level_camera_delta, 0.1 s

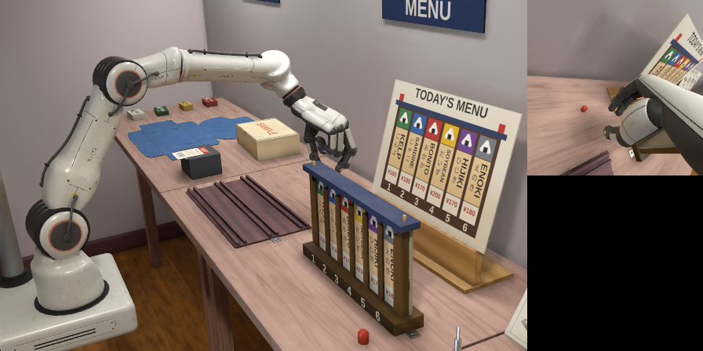R 132 581 1578, -1 100 -1, 95 0 -32, 36, tips 22 38 177, 33 95 178, 9 95 178, -14 57 94, -31 56 85. Base. Camera 732, -3 36 93, 100 8 0

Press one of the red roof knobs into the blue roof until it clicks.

R528537525500508499501t500500500i500500500m500500500r500500500l501500500 B500500500
